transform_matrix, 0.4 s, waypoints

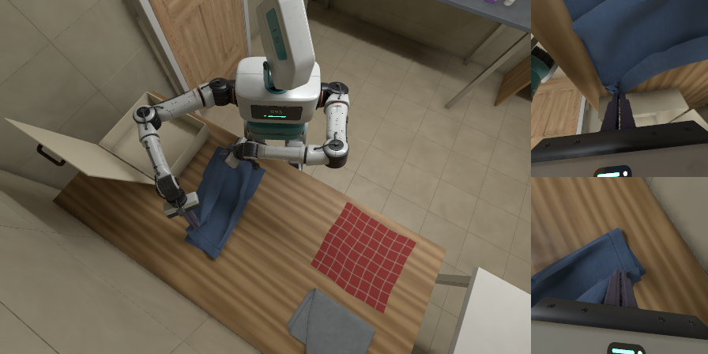R 582 -322 91, 38 18 -91, 43 -90 0, 2. L 258 -236 116, -28 -58 -77, 90 -44 0, 4. Base. Camera 714 0 1119, -33 -3 -94, -6 100 -1
right matrix: 0.819 0.427 0.383 0.582 0.388 -0.904 0.177 -0.322 0.422 0.004 -0.906 0.091; gripper: 0.002
left matrix: 0.335 0.900 -0.278 0.258 0.690 -0.435 -0.579 -0.236 -0.642 0.002 -0.766 0.116; gripper: 0.004
base: 0.000 0.000 0.000

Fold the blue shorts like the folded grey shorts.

right matrix: 0.819 0.427 0.385 0.598 0.388 -0.904 0.177 -0.291 0.423 0.005 -0.906 0.119; gripper: 0.001
left matrix: 0.334 0.899 -0.282 0.281 0.690 -0.437 -0.576 -0.189 -0.642 -0.002 -0.767 0.159; gripper: 0.001
